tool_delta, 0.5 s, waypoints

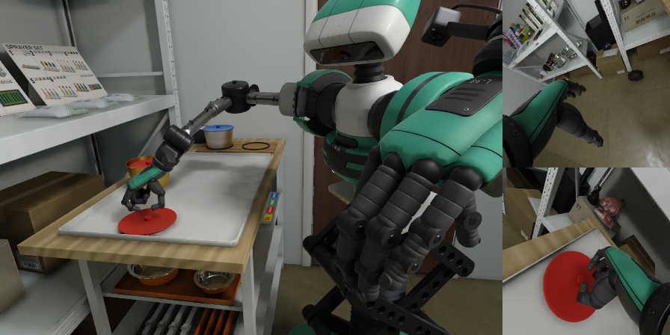R -303 377 765, -3 100 1, -99 -2 -15, 15, tips 17 26 107, 17 68 108, 6 44 74, -10 40 66, -22 39 59. L 121 145 214, 0 100 0, 96 0 29, 96, tips 15 12 123, 21 -106 124, 4 -106 125, -13 -107 122, -28 -104 102. Base. Camera 414, -1 32 95, 100 4 0

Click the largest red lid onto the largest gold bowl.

R499499529500500500492t500505500i500492500m500500500r500500500l500500500 L500500500
